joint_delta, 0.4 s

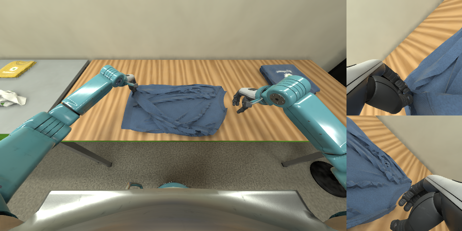R joints 27 52 -21 122 38 -83 37, 472 -301 163, 0 0 -100, 100 2 0, 30, tips 15 24 125, 21 69 126, 4 69 126. L joints 57 30 -52 73 31 -59 36, 653 236 103, 9 0 -100, -100 0 -9, 0, tips 16 -44 122, 19 -57 125, 4 -51 123. Torso joints 340. Base. Head 0 55. Camera 129 0 585, 57 0 -82, 0 -100 0

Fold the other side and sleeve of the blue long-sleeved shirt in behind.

Rt500500500m500500500 L500488499464495531490500t503475487i501522490m501506497 E499500
